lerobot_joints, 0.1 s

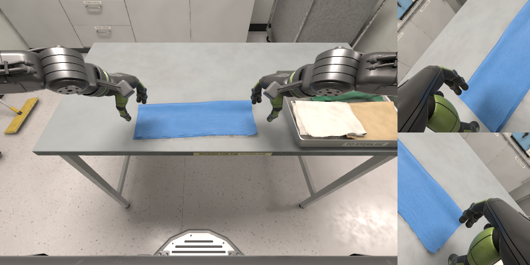R joints 115 56 -123 123 62 -48 59, 464 -183 921, 1 0 -100, 94 34 1, 56, tips 15 11 124, 23 82 126, 6 82 125, -10 40 66, -21 39 59. L joints 115 55 -123 121 64 -47 58, 468 184 918, 0 0 -100, -94 34 0, 56, tips 15 -11 124, 24 -82 125, 6 -82 125, -10 -40 66, -22 -39 59. Torso joints 370. Base. Head 0 55. Camera 94 0 1328, 57 0 -82, 0 -100 0
{"right_j1.pos": 114.8, "right_j2.pos": 55.9, "right_j3.pos": -122.6, "right_j4.pos": 122.7, "right_j5.pos": 62.3, "right_j6.pos": -48.4, "right_j7.pos": 59.2, "right_grip.pos": 58, "right_thumb_x.pos": 14.8, "right_thumb_y.pos": 11.2, "right_thumb_z.pos": 123.9, "right_index_x.pos": 23.4, "right_index_y.pos": 81.9, "right_index_z.pos": 125.6, "right_middle_x.pos": 6.2, "right_middle_y.pos": 81.7, "right_middle_z.pos": 125.5, "right_ring_x.pos": -9.8, "right_ring_y.pos": 39.8, "right_ring_z.pos": 66.1, "right_little_x.pos": -21.2, "right_little_y.pos": 38.8, "right_little_z.pos": 59.2, "left_j1.pos": 115.1, "left_j2.pos": 55.1, "left_j3.pos": -123.4, "left_j4.pos": 121.4, "left_j5.pos": 63.6, "left_j6.pos": -47.4, "left_j7.pos": 58.1, "left_grip.pos": 58, "left_thumb_x.pos": 15.0, "left_thumb_y.pos": -11.4, "left_thumb_z.pos": 124.3, "left_index_x.pos": 24.0, "left_index_y.pos": -82.2, "left_index_z.pos": 125.2, "left_middle_x.pos": 6.3, "left_middle_y.pos": -81.9, "left_middle_z.pos": 125.0, "left_ring_x.pos": -10.0, "left_ring_y.pos": -40.1, "left_ring_z.pos": 65.9, "left_little_x.pos": -21.7, "left_little_y.pos": -38.8, "left_little_z.pos": 59.2, "t1.pos": 370.4, "forward.pos": 0.0, "left.pos": 0.0, "turn_left.pos": 0.0, "pan.pos": 0.0, "tilt.pos": 54.9}

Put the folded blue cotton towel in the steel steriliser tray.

{"right_j1.pos": 114.8, "right_j2.pos": 55.7, "right_j3.pos": -122.5, "right_j4.pos": 122.4, "right_j5.pos": 62.6, "right_j6.pos": -48.0, "right_j7.pos": 58.6, "right_grip.pos": 61, "right_thumb_x.pos": 14.8, "right_thumb_y.pos": 6.8, "right_thumb_z.pos": 124.4, "right_index_x.pos": 23.5, "right_index_y.pos": 86.4, "right_index_z.pos": 125.7, "right_middle_x.pos": 6.2, "right_middle_y.pos": 86.7, "right_middle_z.pos": 125.5, "right_ring_x.pos": -9.9, "right_ring_y.pos": 39.9, "right_ring_z.pos": 66.3, "right_little_x.pos": -20.9, "right_little_y.pos": 38.8, "right_little_z.pos": 59.2, "left_j1.pos": 115.0, "left_j2.pos": 55.0, "left_j3.pos": -123.4, "left_j4.pos": 121.3, "left_j5.pos": 63.8, "left_j6.pos": -47.1, "left_j7.pos": 57.6, "left_grip.pos": 61, "left_thumb_x.pos": 14.9, "left_thumb_y.pos": -7.1, "left_thumb_z.pos": 124.3, "left_index_x.pos": 24.0, "left_index_y.pos": -86.8, "left_index_z.pos": 125.1, "left_middle_x.pos": 6.2, "left_middle_y.pos": -86.9, "left_middle_z.pos": 125.0, "left_ring_x.pos": -10.1, "left_ring_y.pos": -40.2, "left_ring_z.pos": 65.5, "left_little_x.pos": -21.1, "left_little_y.pos": -39.0, "left_little_z.pos": 59.1, "t1.pos": 370.4, "forward.pos": -0.1, "left.pos": -0.1, "turn_left.pos": 0.0, "pan.pos": 0.0, "tilt.pos": 54.8}
